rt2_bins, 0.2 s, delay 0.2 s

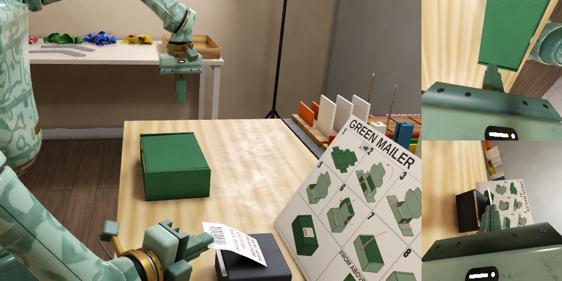R 479 -464 124, 79 60 -14, 17 0 98, 0. L 514 76 202, 3 -3 -100, -100 0 -3, 0. Base. Camera 357 -1014 542, 20 90 -39, 98 -20 4

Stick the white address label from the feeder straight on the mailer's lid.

0 128 128 128 128 128 128 255 128 128 128 128 128 128 255 128 128 128
